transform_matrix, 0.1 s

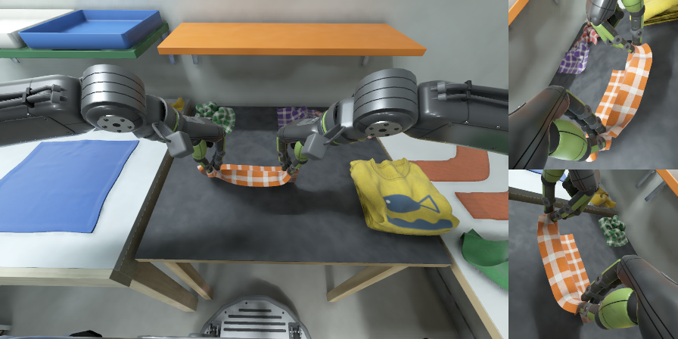R 396 -72 146, 1 2 -100, 75 66 2, 0, tips 18 38 125, 23 52 126, 8 49 126, -10 43 56, -22 42 51. L 396 99 146, 1 0 -100, -75 67 -1, 0, tips 15 -36 126, 24 -50 125, 7 -50 127, -10 -43 56, -22 -42 51. Base. Camera 100 2 470, 66 1 -75, 2 -100 0
right matrix: -0.661 0.750 0.014 0.396 0.750 0.661 0.016 -0.072 0.002 0.021 -1.000 0.146; gripper: 0.000; thumb: 0.018 0.038 0.125; index: 0.023 0.052 0.126; middle: 0.008 0.049 0.126; ring: -0.010 0.043 0.056; little: -0.022 0.042 0.051
left matrix: -0.665 -0.746 0.013 0.396 -0.747 0.665 -0.005 0.099 -0.005 -0.013 -1.000 0.146; gripper: 0.000; thumb: 0.015 -0.036 0.126; index: 0.024 -0.050 0.125; middle: 0.007 -0.050 0.127; ring: -0.010 -0.043 0.056; little: -0.022 -0.042 0.051
base: 0.000 0.000 0.000

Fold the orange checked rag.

right matrix: -0.668 0.744 0.012 0.386 0.744 0.668 0.015 -0.072 0.003 0.019 -1.000 0.177; thumb: 0.017 0.059 0.117; index: 0.021 0.043 0.122; middle: 0.005 0.039 0.120; little: -0.021 0.041 0.052
left matrix: -0.666 -0.746 0.011 0.387 -0.746 0.666 -0.004 0.099 -0.004 -0.010 -1.000 0.177; thumb: 0.017 -0.058 0.118; index: 0.021 -0.042 0.122; middle: 0.005 -0.038 0.121; ring: -0.011 -0.043 0.056; little: -0.021 -0.041 0.051
